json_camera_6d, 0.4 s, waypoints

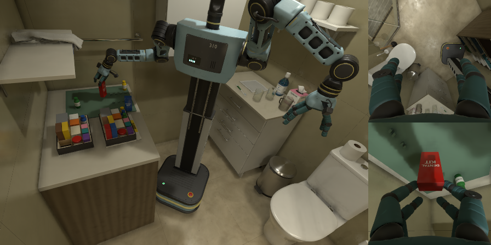R -574 -283 1320, -58 58 57, -13 62 -77, 43, tips 18 -28 131, 19 31 131, -19 22 130, -19 -22 130. L 441 7 711, -13 76 64, -93 -32 19, 112, tips 19 66 131, 19 -66 131, -19 -66 131, -19 66 131. Base. Camera 863, 13 -76 -64
{"right": {"position": [-0.574, -0.283, 1.320], "rotation": [0.805, 0.521, 0.285, -0.132, 0.625, -0.769], "gripper": 0.043, "thumb": [0.018, -0.028, 0.131], "index": [0.019, 0.031, 0.131], "middle": [-0.019, 0.022, 0.130], "ring": [-0.019, -0.022, 0.130]}, "left": {"position": [0.441, 0.007, 0.711], "rotation": [-0.351, 0.567, -0.745, -0.928, -0.320, 0.193], "gripper": 0.112, "thumb": [0.019, 0.066, 0.131], "index": [0.019, -0.066, 0.131], "middle": [-0.019, -0.066, 0.131], "ring": [-0.019, 0.066, 0.131]}, "base": [0.000, 0.000, 0.000]}

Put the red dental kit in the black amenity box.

{"right": {"position": [-0.568, -0.237, 1.222], "rotation": [0.817, 0.406, 0.410, 0.058, 0.650, -0.758], "gripper": 0.028, "thumb": [0.018, -0.020, 0.130], "index": [0.019, 0.019, 0.129], "middle": [-0.019, 0.018, 0.129], "ring": [-0.019, -0.018, 0.129]}, "left": {"position": [0.441, 0.008, 0.710], "rotation": [-0.351, 0.568, -0.744, -0.928, -0.320, 0.193], "gripper": 0.112, "thumb": [0.019, 0.066, 0.131], "index": [0.019, -0.066, 0.131], "middle": [-0.019, -0.066, 0.131], "ring": [-0.019, 0.066, 0.131]}, "base": [0.000, 0.000, 0.000]}
